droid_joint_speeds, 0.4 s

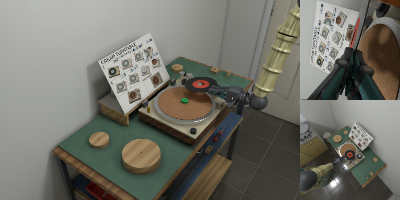R joints 129 13 9 125 0 79 76, 798 -232 206, 99 -5 -12, -12 3 -99, 1. Torso joints 718. Base. Camera 391 928 1042, 45 -66 -60, -83 -56 -1

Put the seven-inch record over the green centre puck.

[-0.13, -0.24, 0.28, -0.21, 0.31, -0.01, -0.09, 1.00, 0.001, 0.000, 0.000, 0.000]
